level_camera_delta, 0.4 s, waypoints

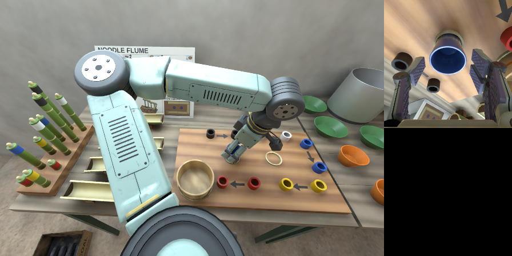R 144 439 303, -19 97 17, -60 2 -80, 73. Base. Head -8 48. Camera 518, 0 74 67, 100 0 0

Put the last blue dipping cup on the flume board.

R500466517 B500500500
